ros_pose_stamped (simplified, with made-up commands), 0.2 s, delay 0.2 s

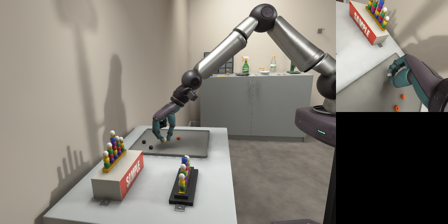R 679 -29 51, 0 0 -100, 99 14 0, 7, tips 15 36 125, 24 59 125, 6 56 125, -9 40 60, -21 39 54. Base. Camera 691 768 365, -3 -96 -26, -100 5 -5
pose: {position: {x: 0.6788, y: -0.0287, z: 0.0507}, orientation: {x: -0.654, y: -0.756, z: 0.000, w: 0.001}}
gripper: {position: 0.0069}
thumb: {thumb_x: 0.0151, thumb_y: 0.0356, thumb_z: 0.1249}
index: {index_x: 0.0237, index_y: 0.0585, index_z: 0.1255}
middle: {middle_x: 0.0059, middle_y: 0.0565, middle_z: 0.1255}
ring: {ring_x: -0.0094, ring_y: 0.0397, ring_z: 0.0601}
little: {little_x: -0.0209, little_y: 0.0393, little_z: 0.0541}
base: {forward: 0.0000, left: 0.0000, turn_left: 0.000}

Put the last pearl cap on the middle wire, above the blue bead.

pose: {position: {x: 0.6606, y: 0.0709, z: 0.0929}, orientation: {x: -0.676, y: -0.737, z: 0.000, w: 0.001}}
gripper: {position: 0.0000}
thumb: {thumb_x: 0.0161, thumb_y: 0.0447, thumb_z: 0.1214}
index: {index_x: 0.0229, index_y: 0.0538, index_z: 0.1243}
middle: {middle_x: 0.0057, middle_y: 0.0520, middle_z: 0.1235}
ring: {ring_x: -0.0094, ring_y: 0.0397, ring_z: 0.0583}
little: {little_x: -0.0211, little_y: 0.0407, little_z: 0.0520}
base: {forward: 0.0000, left: 0.0001, turn_left: 0.000}
